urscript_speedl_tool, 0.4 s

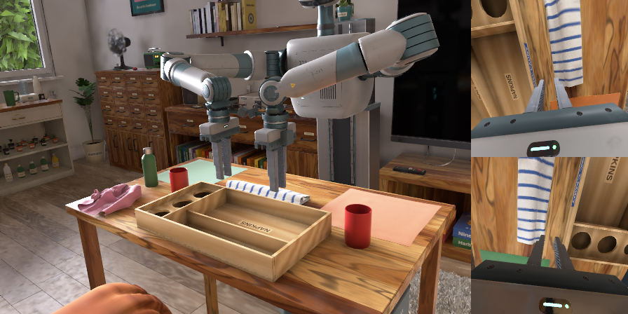R -60 387 1151, 1 100 1, -64 1 -77, 25. L 93 387 1022, 0 100 1, 64 -1 76, 25. Base. Camera 460, -2 28 96, 100 6 0

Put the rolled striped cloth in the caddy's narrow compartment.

speedl(in_tool([0.000, -0.002, -0.010, -0.02, 0.00, 0.00]), a=5) # right
rq_move(205) # right
speedl(in_tool([0.001, 0.000, -0.011, 0.00, 0.01, 0.00]), a=5) # left
rq_move(205) # left
set_base([0.000, 0.000, 0.000])
